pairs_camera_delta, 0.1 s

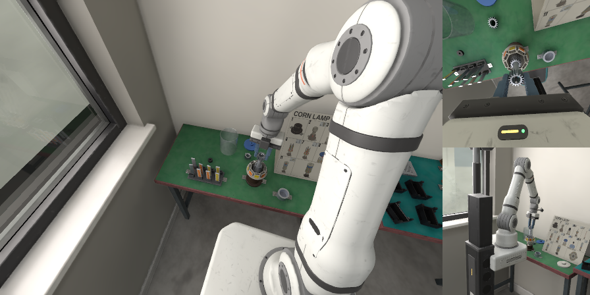R 158 30 719, -4 69 72, 92 30 -24, 32. Base. Camera 1547, 0 -60 -80

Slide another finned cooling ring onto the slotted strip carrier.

position x=+0 y=+20 z=+26 rotation rx=+0.1 ry=+0.0 rz=+0.0 grip=-31 | base forward=+0 left=+0 turn_left=+0.0
